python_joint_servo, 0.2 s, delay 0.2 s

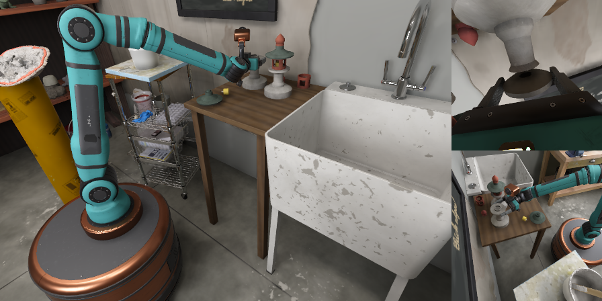R joints 18 9 110 115 45 -128, 881 -116 969, 92 37 -9, -37 93 0, 91. Camera -43 -983 1326, 52 64 -57, 74 -67 -7
arm.servo_j([0.313, 0.161, 1.916, 2.004, 0.777, -2.226])
arm.gripper.move(0.091)

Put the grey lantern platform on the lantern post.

arm.servo_j([0.314, 0.169, 1.931, 2.026, 0.789, -2.256])
arm.gripper.move(0.083)
